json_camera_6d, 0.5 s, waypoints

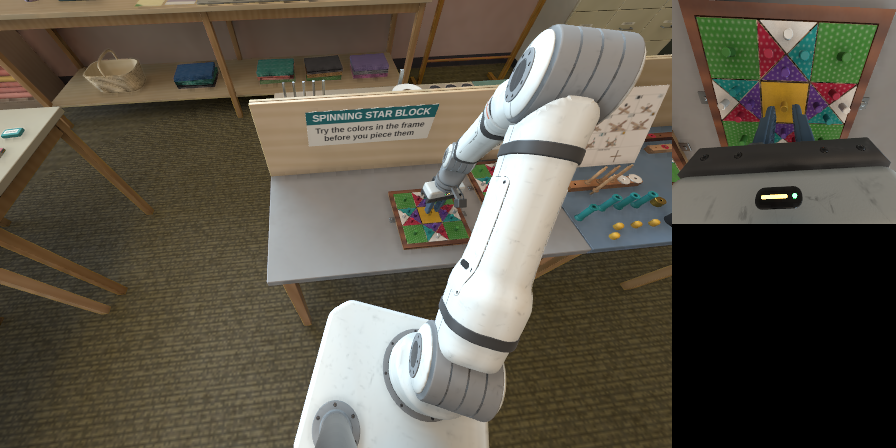R 321 -51 847, 0 53 85, -97 19 -12, 22. Base. Camera 736, 0 -54 -84
{"arm": {"position": [0.321, -0.051, 0.847], "rotation": [0.229, 0.825, -0.516, -0.973, 0.194, -0.121], "gripper": 0.022}, "base": [0.000, 0.000, 0.000]}

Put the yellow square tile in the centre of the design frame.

{"arm": {"position": [0.316, -0.098, 0.744], "rotation": [0.230, 0.825, -0.516, -0.973, 0.196, -0.120], "gripper": 0.022}, "base": [0.000, 0.000, 0.001]}
